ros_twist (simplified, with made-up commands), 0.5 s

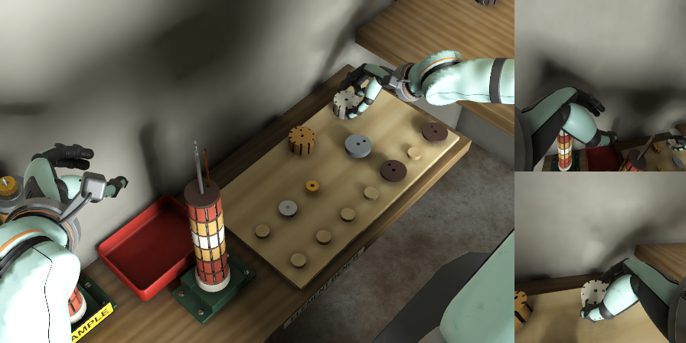R 537 -353 34, 37 53 -76, 82 -57 0, 34, tips 13 7 105, 12 70 105, 5 37 62. L 469 180 381, 8 -81 -58, -100 -9 -1, 40, tips 13 -13 104, 18 -65 105, 4 -66 105. Base. Camera 32 378 949, 44 -43 -79, -71 -70 -2

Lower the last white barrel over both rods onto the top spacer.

right_twist: {linear: {x: 0.000, y: 0.000, z: 0.002}, angular: {x: 0.00, y: 0.00, z: 0.00}}
right_gripper: {position: 0.010}
right_thumb: {thumb_x: 0.002, thumb_y: 0.033, thumb_z: -0.006}
right_index: {index_x: 0.004, index_y: -0.031, index_z: -0.006}
right_middle: {middle_x: 0.000, middle_y: 0.000, middle_z: -0.005}
left_twist: {linear: {x: 0.000, y: 0.000, z: 0.000}, angular: {x: 0.00, y: 0.00, z: 0.00}}
left_gripper: {position: 0.040}
left_thumb: {thumb_x: 0.000, thumb_y: 0.000, thumb_z: 0.000}
left_index: {index_x: 0.000, index_y: 0.000, index_z: 0.000}
left_middle: {middle_x: 0.000, middle_y: 0.000, middle_z: 0.000}
cmd_vel: {linear: {x: 0.000, y: 0.000}, angular: {z: 0.000}}
